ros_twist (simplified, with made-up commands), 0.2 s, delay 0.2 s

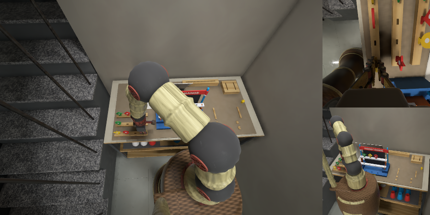R 397 262 61, 0 0 -100, 99 -10 0, 5. Base. Camera 42 187 1035, 48 -7 -88, -14 -99 0

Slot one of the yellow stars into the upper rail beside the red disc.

twist: {linear: {x: 0.010, y: -0.045, z: 0.159}, angular: {x: 0.00, y: 0.00, z: 0.00}}
gripper: {position: 0.000}
cmd_vel: {linear: {x: 0.000, y: 0.000}, angular: {z: 0.00}}
